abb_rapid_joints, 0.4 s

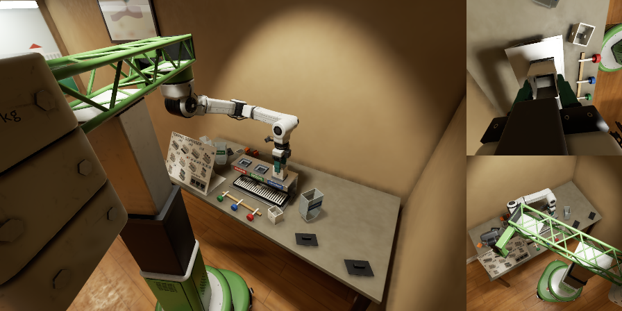R joints 28 68 93 100 -68 -90 -9, 381 -434 224, -1 0 -100, -87 50 1, 50. Torso joints 596. Base. Camera -498 -367 890, 82 16 -55, 14 -99 -8
MoveAbsJ [28.5,68.1,93.2,100.2,-68.2,-90.5,-9.1], vmax, fine, tool0;
g_MoveTo 50.5;
Set_torso [596.1];
Set_base [0.0,0.0,0.0];

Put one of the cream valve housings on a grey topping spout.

MoveAbsJ [28.4,67.9,93.2,100.2,-68.0,-90.4,-9.1], vmax, fine, tool0;
g_MoveTo 40.1;
